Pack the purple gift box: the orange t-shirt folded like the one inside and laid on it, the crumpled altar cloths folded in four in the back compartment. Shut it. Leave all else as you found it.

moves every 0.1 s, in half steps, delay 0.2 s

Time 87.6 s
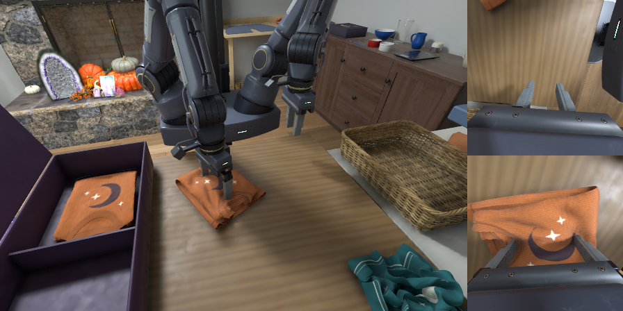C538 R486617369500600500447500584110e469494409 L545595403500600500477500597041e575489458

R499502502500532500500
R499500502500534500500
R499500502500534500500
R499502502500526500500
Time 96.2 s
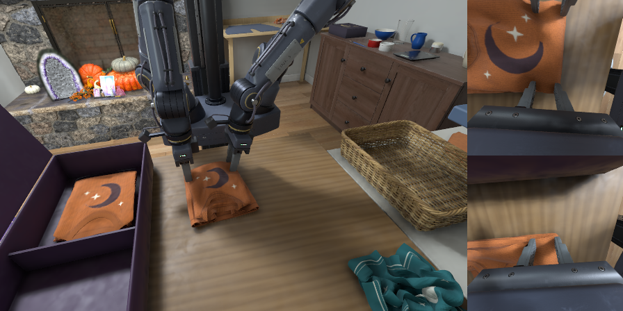C538 R464617380501600500475500597035e458488413 L497617390480598495474499597034e561505414

R501502496 L501502496
R501502496500500500492 L501504496500500500490
R501502496 L501504496
R501504496499500502493 L501502496500500500494
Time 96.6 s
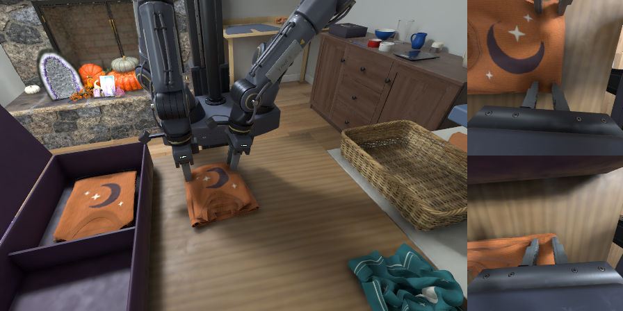C538 R465617379501600500475500597018e458488412 L497617389480598495474499597017e561506413

R502504494 L501502496
R501502496500500500495 L499502494500500500496
R499502494 L499504494
R501504496 L499504494
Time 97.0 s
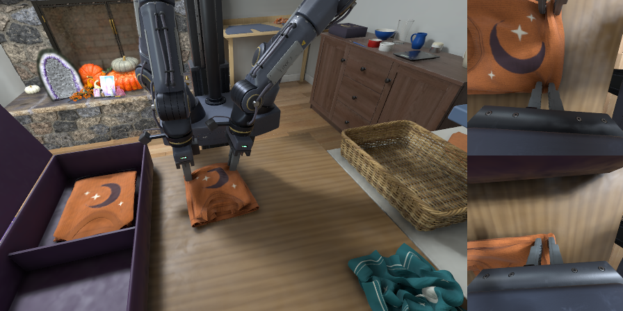C538 R465617378501600500475500597009e458488412 L497617388480598495474499597006e561506413

R501504496 L501502496
R501502496 L501502496
R501504496
L501504498
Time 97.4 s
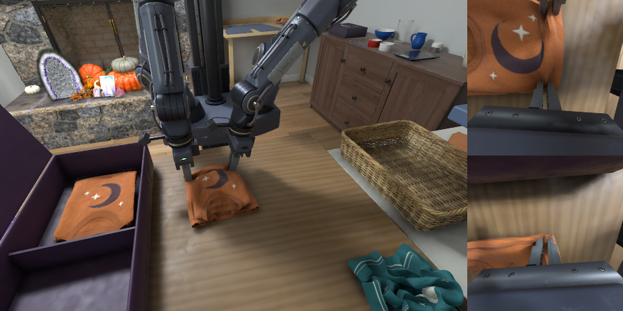C538 R465618377501600501475500597009e458489411 L497618387480598496474499597006e562507413

hold
R500502500
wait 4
R499502502499500502505 L500502500500500500506
R497502503 L500502503
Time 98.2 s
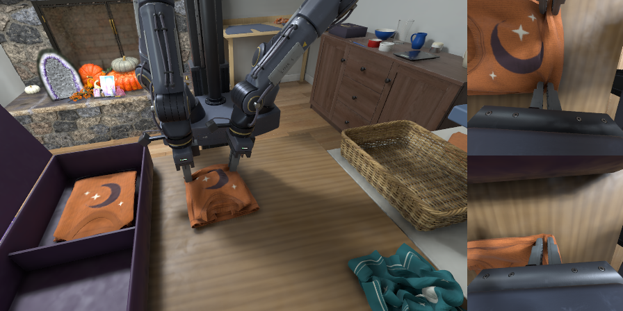C538 R465618377501600501474500597009e459489411 L497618387479598496474499597006e562507412

R498502506500500500510 L499502504500500500511
R498502509 L498502506
R498500509500500500510 L498500509500500500506
R498500509 L498500509
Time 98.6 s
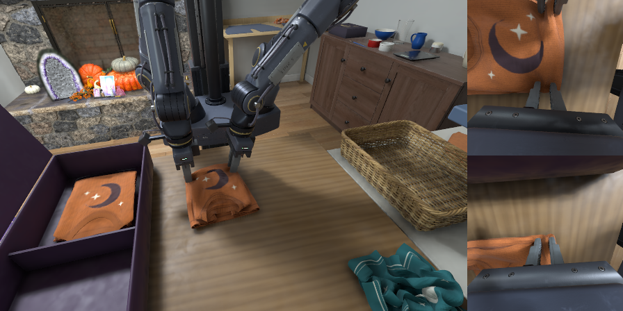C538 R465618377501600501474500597019e458489411 L497618387479598496474499597017e562507413

R497500507500500500505 L498502509500500500506
R497500507 L498502509
R498500506500500500505 L497500507500500500506
R498502509 L497500507
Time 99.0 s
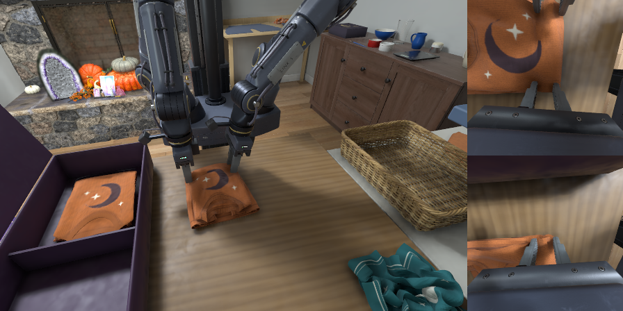C538 R465618379501600501474500597029e458488412 L497618388479598496474499597029e561506413

R498500509500500500506 L497502507500500500505
R498500509 L498502509
R498500506 L498500509
hold
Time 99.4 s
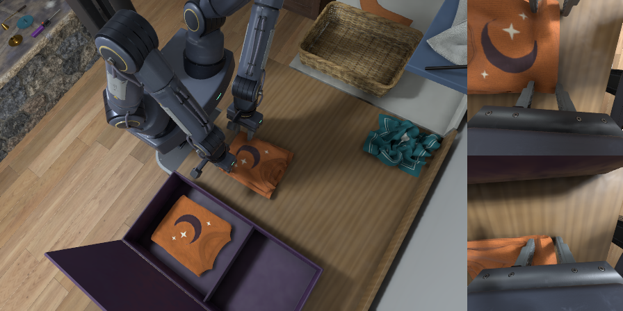C567 R461734336500600501416500555040e434605356 L479735365487598483416499555040e510622425

hold
R498502502 L498502500
hold
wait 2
R498494502495500495500 L498496502497500494500
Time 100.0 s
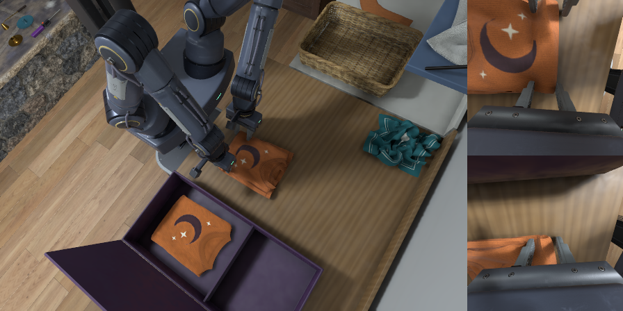C567 R461735336500600501416500555040e434605356 L478735365487598483416499555040e510622425

R496490503492500491500 L496490503494500489500
R496486503492500489500 L496486503492500487500
R498486500492498489500 L496486501492500489500
R498486502490498487500 L498486500492498489500
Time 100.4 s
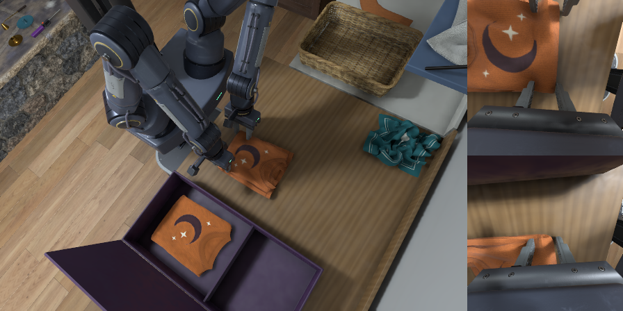C567 R460733337506600497417506555040e431603358 L478733365493598479417506555039e506618425

R496486503490500487500 L496486503492500487500
R496486503490500489500 L496486503492500487500
R498488500492500489500 L498488502492500489500
R498492502495500493500 L498492502
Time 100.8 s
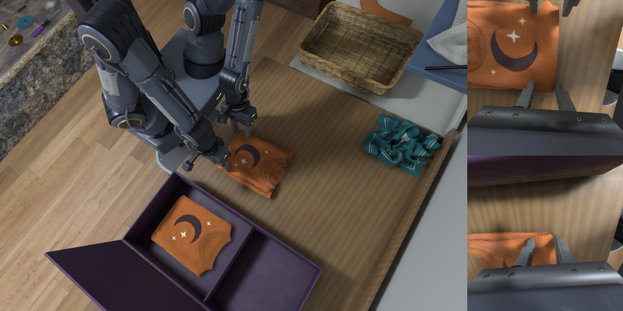C567 R460730337514599490417517553040e426601361 L477730365502596474417516554039e498612425

L498496500499500496500
hold
hold
hold
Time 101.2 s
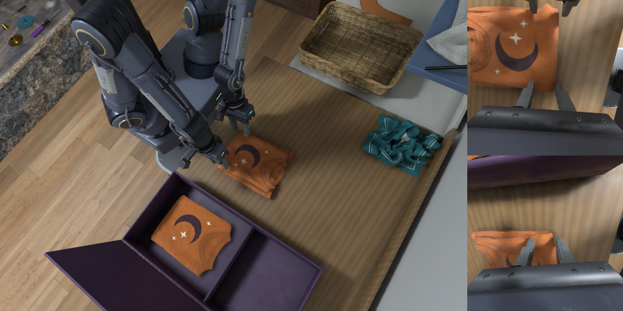C567 R460729337517598488418521553040e425600362 L477729365505596472418520554039e495611424

hold
R498500500 L498500502
R498502500500500500497 L496502503
R498504500500500498500 L497504505500498498500
R496504501 L497504505501498496497
R496506501 L496506503
